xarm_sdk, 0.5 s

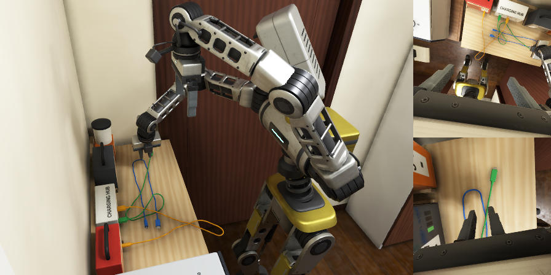R 473 -391 918, 3 -30 -95, -100 -8 0, 25. L 403 -14 1369, 0 0 -100, 0 -100 0, 110. Base. Camera 598 716 1777, -27 -77 -57, -95 30 5
right.set_servo_cartesian([472.8, -391.1, 917.8, -179.7, -17.7, -85.2])
right.set_gripper_position(191)
left.set_servo_cartesian([402.9, -13.6, 1368.6, -180.0, 0.0, 0.0])
left.set_gripper_position(850)
base.move(0.0, 0.0, 0.0)

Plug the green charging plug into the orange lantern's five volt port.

right.set_servo_cartesian([439.7, -469.4, 903.8, -180.0, -20.0, -107.1])
left.set_servo_cartesian([402.9, -13.5, 1368.6, -180.0, 0.0, 0.0])
base.move(0.1, 0.0, 0.0)
